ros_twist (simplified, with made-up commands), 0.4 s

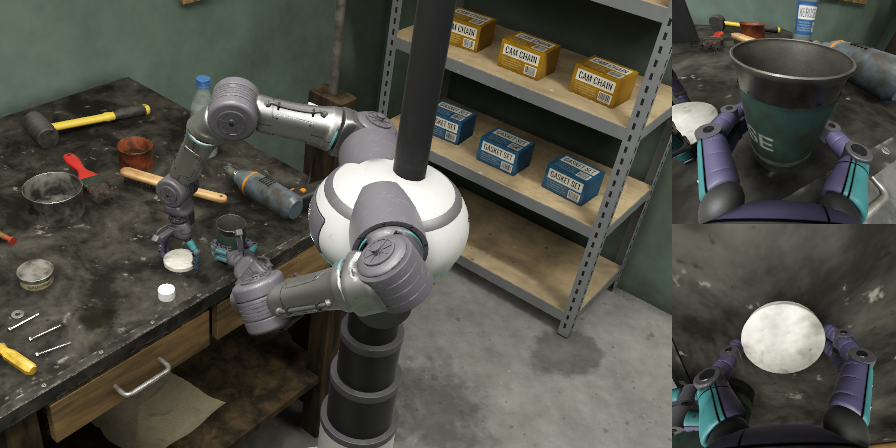R 363 -234 11, 1 0 -100, 85 -53 1, 63, tips 0 -39 96, 8 36 97, -8 36 97. L 263 -256 35, 32 -92 -21, -95 -33 0, 50, tips 0 31 95, 8 -30 97, -8 -30 97. Camera 210 1005 990, -10 -81 -58, -99 6 8

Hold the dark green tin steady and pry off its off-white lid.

right_twist: {linear: {x: 0.000, y: 0.000, z: 0.000}, angular: {x: 0.00, y: 0.00, z: 0.00}}
right_gripper: {position: 0.073}
right_thumb: {thumb_x: 0.000, thumb_y: -0.019, thumb_z: -0.001}
right_index: {index_x: 0.000, index_y: 0.018, index_z: 0.000}
right_middle: {middle_x: 0.000, middle_y: 0.018, middle_z: 0.000}
left_twist: {linear: {x: 0.000, y: 0.000, z: 0.000}, angular: {x: 0.00, y: 0.00, z: 0.00}}
left_gripper: {position: 0.035}
left_thumb: {thumb_x: 0.000, thumb_y: 0.000, thumb_z: 0.000}
left_index: {index_x: 0.000, index_y: 0.000, index_z: 0.000}
left_middle: {middle_x: 0.000, middle_y: 0.000, middle_z: 0.000}
